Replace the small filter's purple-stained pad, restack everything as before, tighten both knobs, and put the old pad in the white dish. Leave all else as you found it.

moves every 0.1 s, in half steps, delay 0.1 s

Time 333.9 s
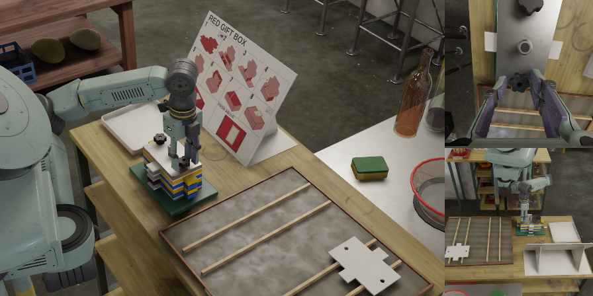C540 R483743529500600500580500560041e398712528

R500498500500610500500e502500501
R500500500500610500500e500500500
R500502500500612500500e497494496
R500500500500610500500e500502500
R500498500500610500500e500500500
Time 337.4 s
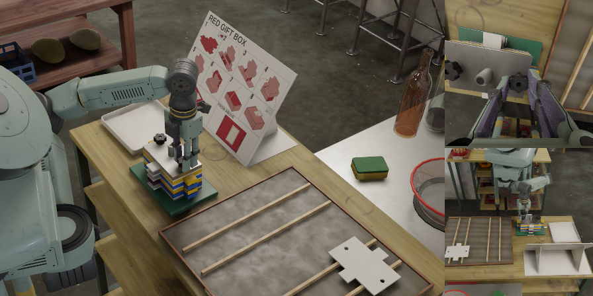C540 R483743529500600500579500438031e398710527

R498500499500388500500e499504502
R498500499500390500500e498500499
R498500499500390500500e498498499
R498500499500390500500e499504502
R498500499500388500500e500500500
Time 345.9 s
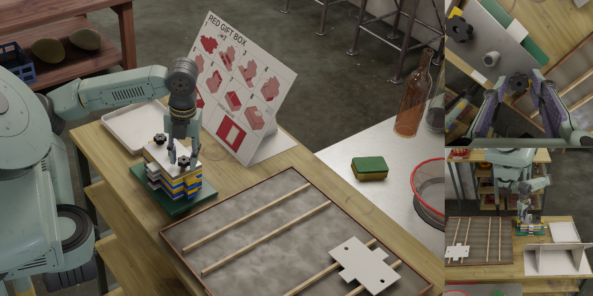C540 R483742529500600500596500472041e399713528

R500500500500612500500e500498500
R500500500500610500500e501504503
R500500500500612500500e499504502
R500500500500612500500e500502500
R500500500500610500500e498500499
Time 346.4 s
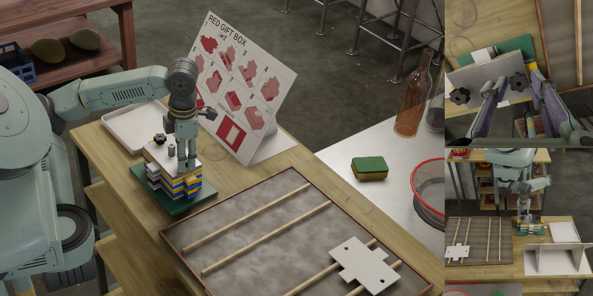C540 R483742529500600500524500403041e399713528

R500500500500612500500e498498499
R500500500500612500500e498500499
R500500500500612500500e498500499
R500500500500610500500e498500499
R500500500500604500500e502500501
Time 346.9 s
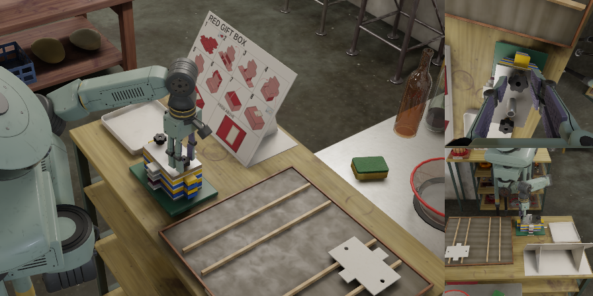C540 R483742529500600501427500431041e399713528

R500500500500582500500e497492496
R500500500500558500484e498490495
R500500500500532500500
R500500500500514500500
hold
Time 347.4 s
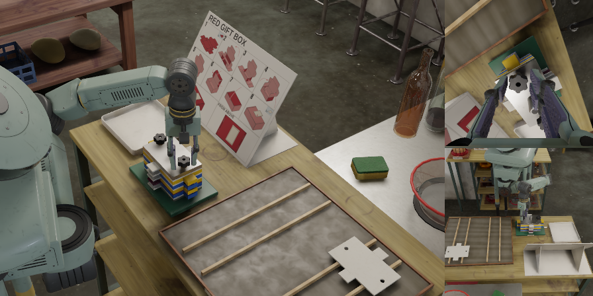C540 R483742529500600501400500491036e398712527

hold
R500500500500500500500
R500500500500500500493
R500500500500500500504
hold
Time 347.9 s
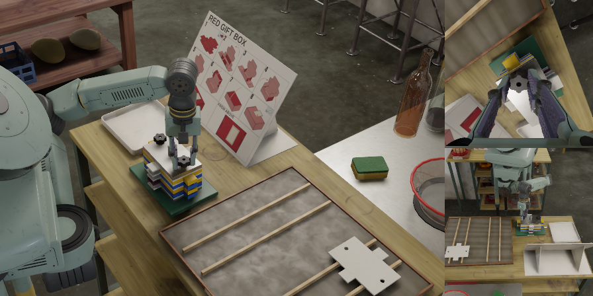C540 R483742529500600501400500493031e398712528

hold
R500500500500466500500
R500500500500430500500e495486493
R500500500500408500500e497492496
R500500500500396500500e499496497
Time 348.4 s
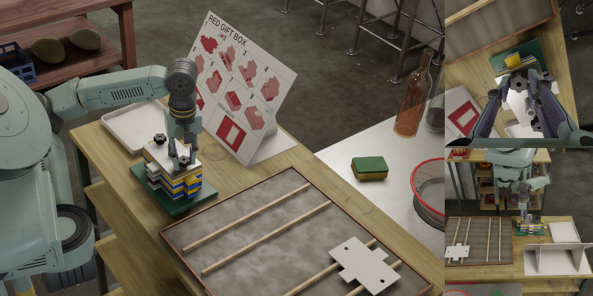C540 R483742529500600501405500468031e398710527

R498500499500392500500e502504501
R498498499500388500500e500502500
R498498499500388500500e500498500
R498498499500390500500e501502503
R498498499500388500500e500500500
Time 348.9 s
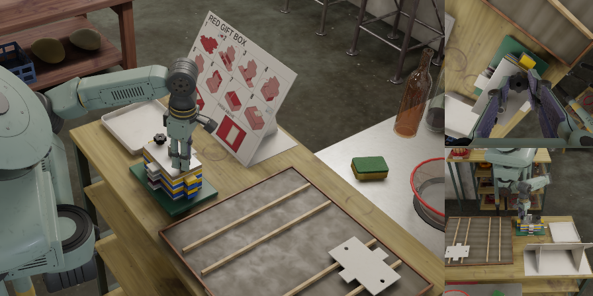C540 R483742529500600501476501403031e398710526

R498498499500388500500e499498497
R498498499500390500500e500502500
R498498499500388500500e498498499
R498498499500390500500e498498499
R498498499500388500500e499504502
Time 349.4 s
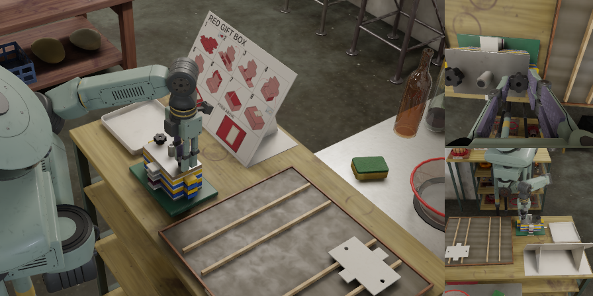C540 R483742529500600500572500431031e398710526

R498498499500390500500e498500499
R498498499500392500500e498498499
R498498499500390500500e499502502
R498498499500390500500e500500500
R498498499500390500500e499498497
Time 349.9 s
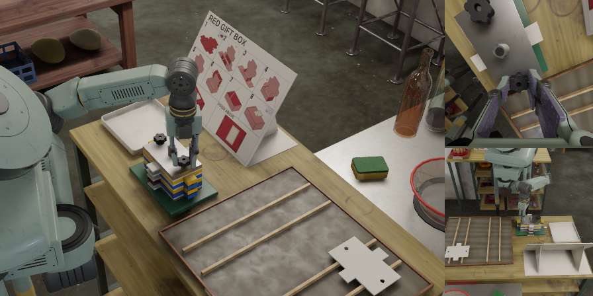C540 R483742529500600500596500528031e398710527

R498498499500394500500e500500500
R498498499500412500500e501504503
R500498500500436500500
R500498500500466500500
hold
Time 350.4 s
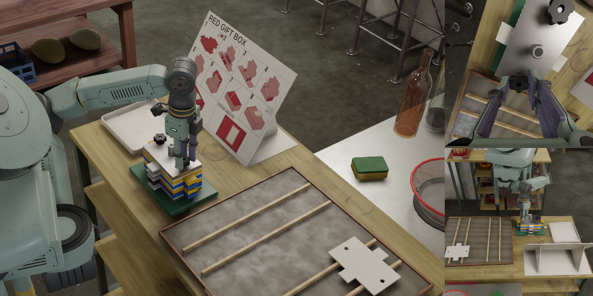C540 R483742529500600500541500591031e397710526

hold
hold
R501484498e510508507
R504468502500504500500e518506509
R518468513500528500500
